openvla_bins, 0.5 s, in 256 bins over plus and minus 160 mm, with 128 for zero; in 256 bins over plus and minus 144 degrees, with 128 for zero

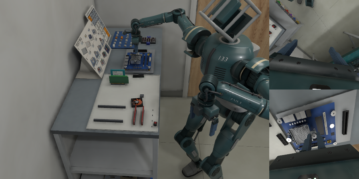R 13 -288 1928, 4 79 62, 12 -62 78, 18. L 283 145 1098, 4 79 62, 50 52 -70, 110. Base. Camera 1916, -4 -79 -62

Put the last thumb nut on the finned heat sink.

129 135 133 128 128 128 1 128 128 128 128 128 128 255 128 128 128
